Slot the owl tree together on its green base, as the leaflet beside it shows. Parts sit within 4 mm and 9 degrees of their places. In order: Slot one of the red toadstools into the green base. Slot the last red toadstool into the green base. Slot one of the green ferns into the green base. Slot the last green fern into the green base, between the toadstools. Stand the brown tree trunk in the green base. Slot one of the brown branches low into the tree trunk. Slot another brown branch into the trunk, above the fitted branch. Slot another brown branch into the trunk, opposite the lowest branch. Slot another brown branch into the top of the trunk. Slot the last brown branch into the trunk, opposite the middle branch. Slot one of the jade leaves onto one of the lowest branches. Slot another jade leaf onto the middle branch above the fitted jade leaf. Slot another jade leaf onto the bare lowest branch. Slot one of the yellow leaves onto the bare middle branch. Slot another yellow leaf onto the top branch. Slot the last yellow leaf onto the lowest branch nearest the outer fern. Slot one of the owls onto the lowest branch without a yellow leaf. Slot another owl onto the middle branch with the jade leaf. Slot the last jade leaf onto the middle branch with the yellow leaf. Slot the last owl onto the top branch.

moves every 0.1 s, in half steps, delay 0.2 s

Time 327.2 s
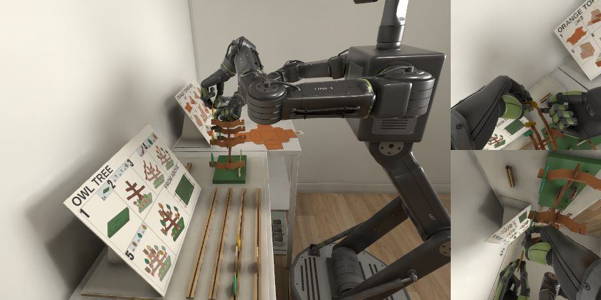C526 R486575489444461427497589454000t533578595i529610622m505540564r490537559l478537555e578557573 L484566484492600502598509480000t515459625i523445625m506447625r490457555l478458551e523544406

hold
hold
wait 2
L503498494
hold
hold
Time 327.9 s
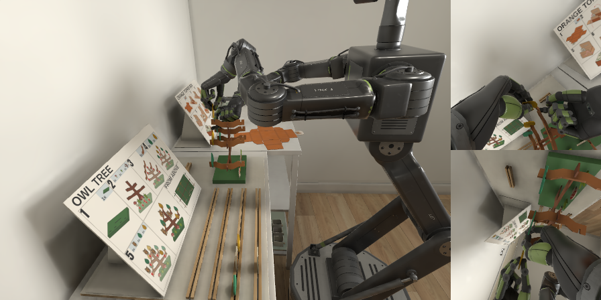C526 R486575490444461427497589454000t533578595i529610622m505540564r490537559l478537555e578557573 L484567484492600502598509480000t515459625i523445625m506447625r490457555l478458551e523544405

hold
R503494497 L501500499500506497500
R503492497501498501500 L501502499499510496500
L501502499499510496500
R502496496 L503502500499508496500
L501502499499506499500
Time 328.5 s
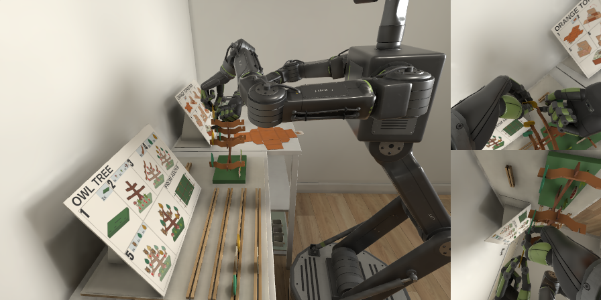C526 R486575490444461427497589455000t533578595i529610622m505540564r490537559l478537555e578556574 L484568484494600502597506476000t515459625i523445625m506447625r490457555l478458551e523545405

L503502497
L503500497500500500500
hold
hold
hold
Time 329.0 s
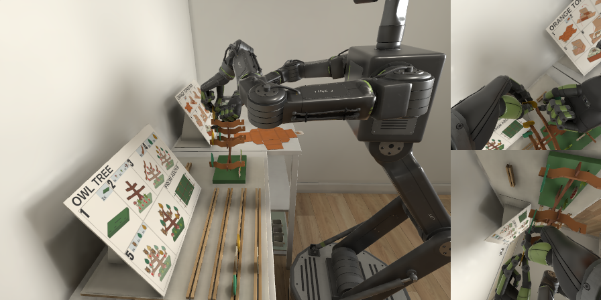C526 R486575489445461427497589455000t533578595i529610622m505540564r490537559l478537555e578556573 L484569484495600501596505473000t515459625i523445625m506447625r490457555l478458551e523545405

hold
L500500497t499486495m500510494
L500502497501502501500
L501502499
L501502499
L501504499
hold
R501496499 L502504496
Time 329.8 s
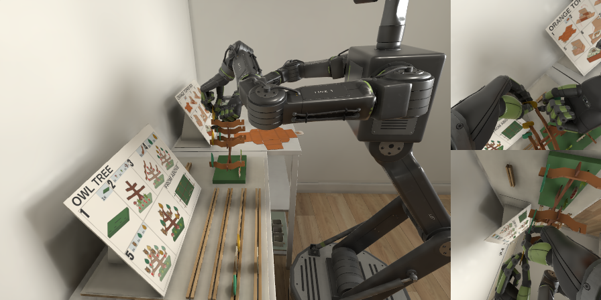C526 R486575489445461427497589455000t533578595i529610622m505540564r490537559l478537555e578556573 L484570484495600502596506472000t515460625i523445625m507448625r490457555l478458551e523546404

L502506496
L503508497
R503496497 L503508497
R503494497 L502508496
L502508496
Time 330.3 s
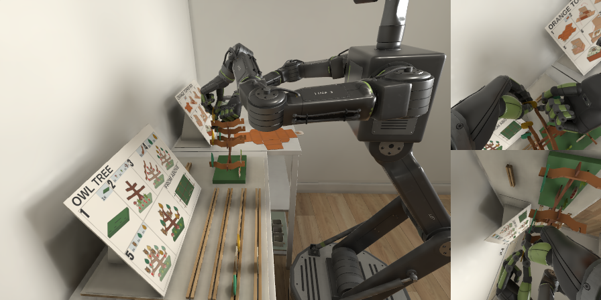C526 R486575489444461427497589455000t533578595i529611621m505540564r490537559l478537555e578556574 L484571484495600502596506472000t515460625i523445625m507448625r490457555l478458551e523547404

R502494496 L503508494501496501500
R503492494 L503508494503494500500
Ri499497501 L503508494503494500500
Ri499496501 L502508493501494499500
R504496496 L503506494501496499500
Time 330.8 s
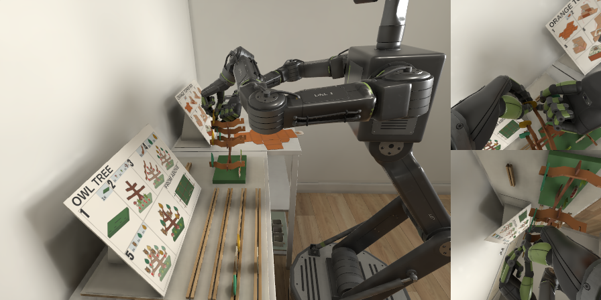C526 R486574489444461427497589455000t533578595i530613620m505540564r490537559l478537555e578556574 L484574484494600503597506475000t515460625i523445625m507448625r490457555l478458551e523549403

R504494496i499495502 L503504494503496500500
L503504494501496501500
L503506494
R502498496i499492503 L503504497500498500500
R502502496i498491503 Lt500486495
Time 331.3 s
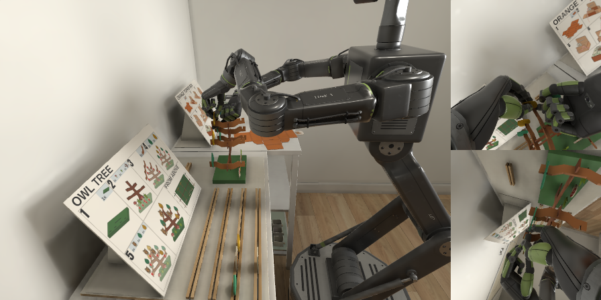C526 R487573489444461427497589455000t533578595i529614620m505540564r490537559l478537555e578555574 L484575483494600504597507478000t515460625i523445625m507448625r490457555l478458551e523550403

R501506499i498490503 L503498497
R504506502 L503496497
R506506503 L501494499
Ri500494502 L500496497
hold
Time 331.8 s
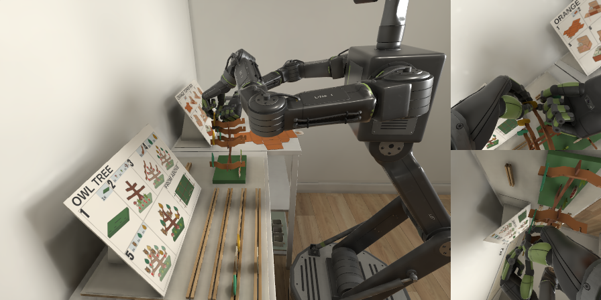C526 R487575489445461427497589455000t533578595i528607622m505540564r490537559l478537555e579557574 L484575483494600504598506479000t515460625i523445625m507448625r490457555l478458551e523550403

hold
Ri500499501 L503498497
hold
Ri500501500
hold
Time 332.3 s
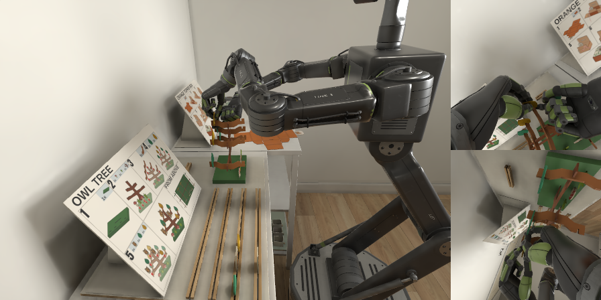C526 R487576489445461427497589455000t533578595i528605623m505540564r490537559l478537555e579557574 L484575483494600504598506479000t515460625i523445625m507448625r490457555l478458551e523550403

hold
R500498497i500503499 L501498499
R500500494497502500500i500504499 L500498500497500497500
R500502492 L500498500496500493500
L500496500495498491500
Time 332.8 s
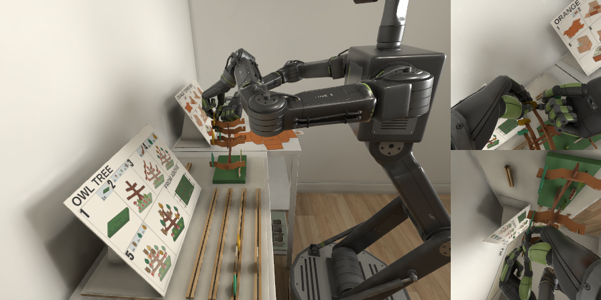C526 R487575489444461427497589454000t533578595i528607622m505540564r490537559l478537555e579558574 L484575483495600504598506479000t515460625i523445625m507448625r490457555l478458551e523549403

L499496499495498494500
L499498501495498494500
R501496499 L500498500496500496500
R501492499 L503500497499500499500
R503488497
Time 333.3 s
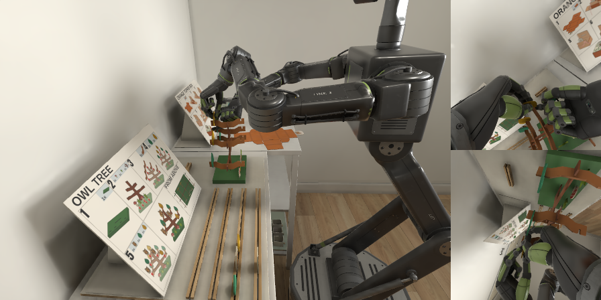C526 R487576488444460428497588453000t533578595i528610622m505540564r490537559l478537555e579558573 L484575484501600499598498480000t515460625i523445625m507448625r490457555l478458551e523548407

R502488496 L503502494503500503500
R502490496 L503502494506500503500
R503490497i500499500 L503504494
R501488499 L504504496503500503500
Ri500497500 L504504496503500503500
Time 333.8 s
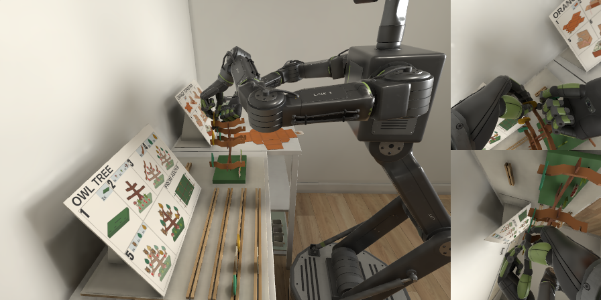C526 R487574488444460428497588453000t533578595i529612621m505540564r490537559l478537555e579557574 L484575483500600501598500480000t515460625i523445625m507448625r490457555l478458551e523549405

Ri500495501
hold
R500500497i500496502 L503500497
R501506499 L503498497
R503508500i500495502 L503496497
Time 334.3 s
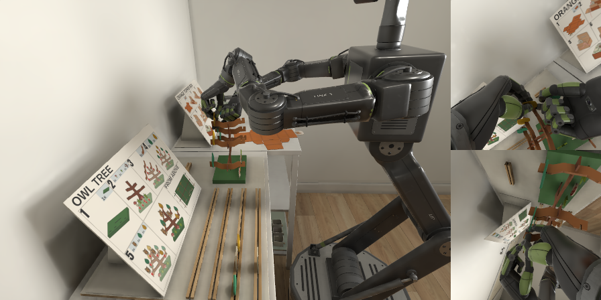C526 R487573488444460428497588454000t533578595i529614619m505540564r490537559l478537555e578556574 L484575483499600502598502480000t515460625i523445625m507448625r490457555l478458551e523549405

R504508502i500494502 L501494499
R506506500i500494502 L501492499
R504502499i500499501
Ri500502500
Ri500503499
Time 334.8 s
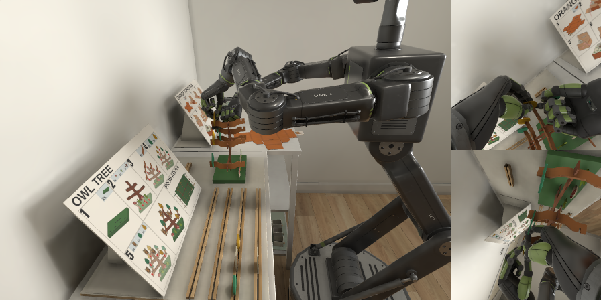C526 R487575489444460428497588453000t533578595i529607622m505540564r490537559l478537555e579558574 L484575483499600502598501480000t515460625i523445625m507448625r490457555l478458551e523549405

hold
hold
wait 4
R514496512e511488509 Lt500492498i500503499m499505498
R526492528e525486518 L502498496501502501500t500499500i500501500m500501500
R535486541501500501500e541490527 L503498497501500501500t500502500i500498500m500498500
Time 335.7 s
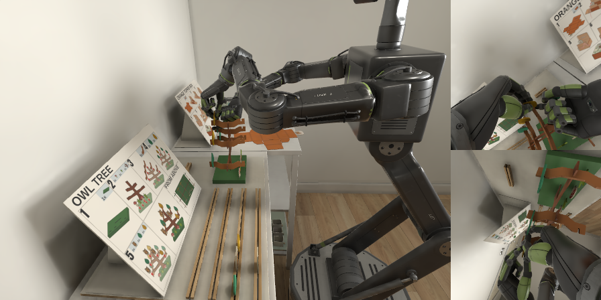C526 R487575489444460428497588453000t533578595i529610621m505540564r490537559l478537555e580557575 L484574483499600502598501480000t515460625i523445625m507448625r490457555l478458551e523549405

R543484544503498503500 Lt500504500i500496500m500496500
R550484546507494513500 Lt500509499i500490500m500490499r500501502l500501501
R555490545509492524500 L501492499t499511499i500490500m500488500r500501504l500502504
R552506539510488529500 L500476497t500507499i500494500m500492500r500502507l501503504
R548520535513486532500 L502460496i500499500m499497501l501502505
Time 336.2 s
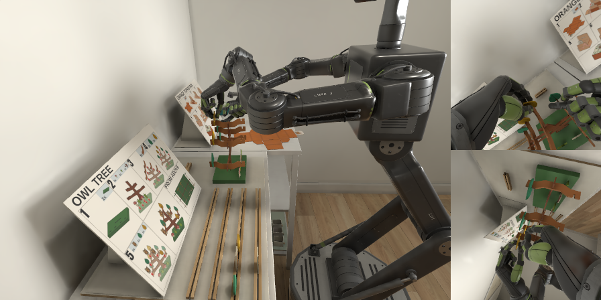C526 R498572501448459425492590456000t533578595i529610621m505540564r490537559l478537555e594556582 L484574483498600502598502480011t515466625i524439625m507441625r490458556l478458551e523549404

R545534532513488534500 L502448490r500501503l500500503
R545542532511488533500 L505450479t500499500r500500502l500500503e497466494
R547546533511488533500 L509478451499498501500r500500502l500500503
R547548530513488534500 L513512423l500500502
R547550530513488534500 L515534407497498500500r500500502
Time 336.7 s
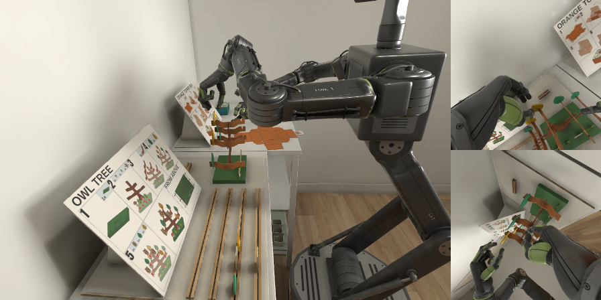C526 R512580511470455416470588464000t533578595i529610621m505540564r490537559l478537555e605563584 L485564480498600502598502480020t515471624i524436625m506436626r490459563l478461557e523543401

R546548529513486532500e520510501 L515538404497498500500r500500502l501500501
R545548532513486532500 L515540407499498501500
R547550533513488534500 L517540409499498501500
R547550533511488533500 L517540409497498500500
R543546529511488530500 L517540409497498500500
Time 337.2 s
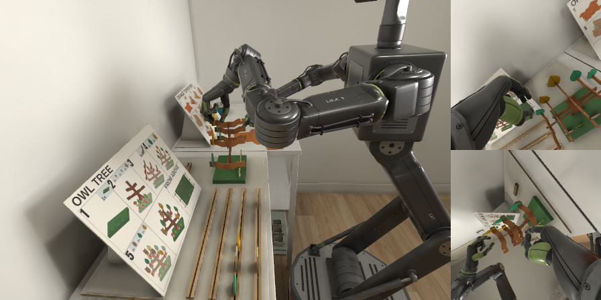C526 R525594519494460408449580469000t533578595i529610621m505540564r490537559l478537555e612567585 L488574456496600500598504482020t515471624i524436625m506436626r490460566l479461559e528551377

R524542505509492524500 L515540407497498500500e545514416
R504536483506494516500 L514540406499498501500e553508413
R491524473502496509500 L514540406499498501500
R487512474 L515540407497498500500
R491504484 L517540409496498501500
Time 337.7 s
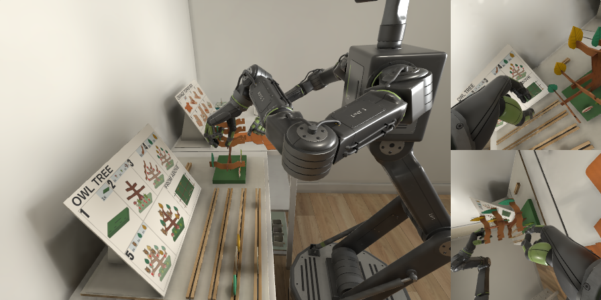C526 R532606522510468406435569469000t533578595i529610621m505540564r490537559l478537555e611572582 L492585432495600498599504484020t515471624i524436625m506436626r490459566l479461560e541556354

L517540409
L517540409499498501500
L517540409499496501500
L517540409
L517540409499498501500
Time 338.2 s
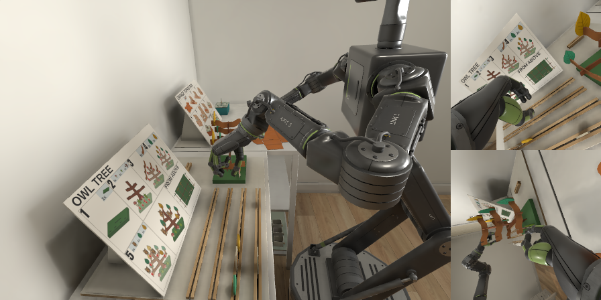C526 R530607519510468406434569469000t533578595i529610621m505540564r490537559l478537555e610574582 L496596407494600496599505486020t515471624i524436625m506436626r490459566l479461560e561554336

L516538412497498503500
L515538419
R503498500 L513540434499498501500
L509538454
L505534476
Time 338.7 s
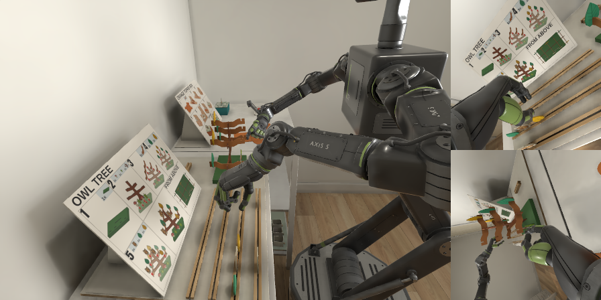C526 R530607519510468406434569469000t533578595i529610621m505540564r490537559l478537555e610574582 L500607383493600494599506488020t515471624i524436625m506436626r490459566l479461560e579546327

L503528492
L501516499
hold
hold
R503498500501500501500
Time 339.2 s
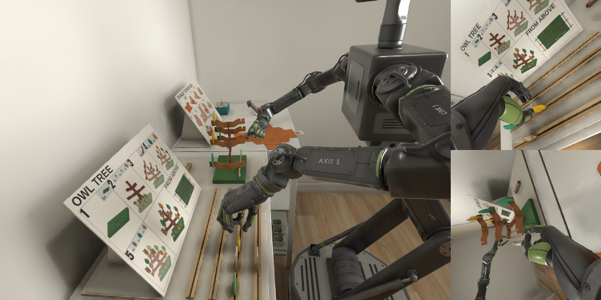C526 R530607519510468406434569469000t533578595i529610621m505540564r490537559l478537555e610574582 L501615379493600493599507488020t515471624i524436625m506436626r490459566l479461560e580546326

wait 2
R501498501 L501498501
R501498501
R501498501 L501496501
L501496501
hold
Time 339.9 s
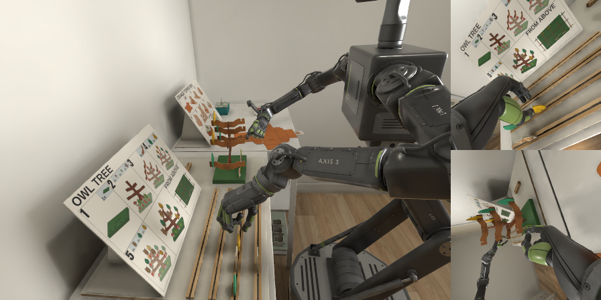C526 R530608519510468406434569470000t533578595i529610621m505540564r490537559l478537555e610573582 L501615379493600493599507488020t515471624i524436625m506436626r490459566l479461560e580546326

hold
L503514500499500499500
L503530500
L501538501
L501536501
L503528500
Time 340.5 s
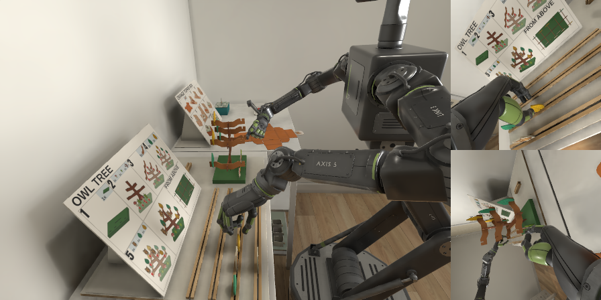C526 R530608519510468406434569470000t533578595i529610621m505540564r490537559l478537555e610573582 L500619379493600493599506488020t515471624i524436625m506436626r490459566l479461560e578548327

L503518500
L503510500
hold
hold
hold
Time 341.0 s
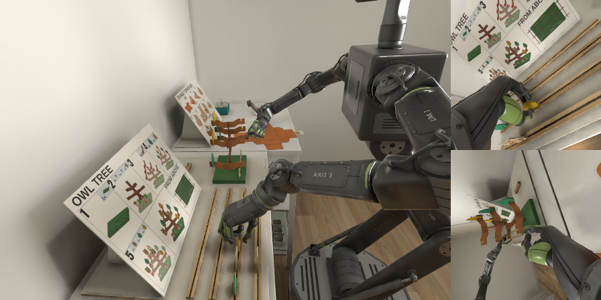C526 R530607519510468406434569470000t533578595i529610621m505540564r490537559l478537555e610573582 L501625379493600493599506488020t515471624i524436625m506436626r490459566l479461560e577550328

Lt500495500i500505500m500506500
hold
Li500505500m500506500
Lt500496500i500505500m500506500
Lt500496500i500505500m500506500
Lt500496500i500505500m500506500
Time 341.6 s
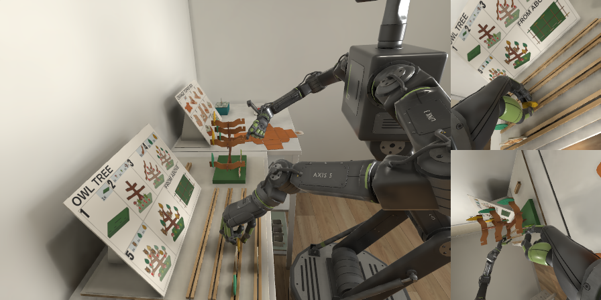C526 R530608519510468406434569470000t533578595i529610621m505540564r490537559l478537555e610573582 L501625379493600493599506488008t515465624i524442626m506443626r490459566l479461560e577550328

Lt500496500i500506500m500505500
Lt500496500m500501499
Lt500495498i499502499m500503498
Lt501490496i498503498m499505497r500500497l500500498
Lt501486494i498505497m499508496
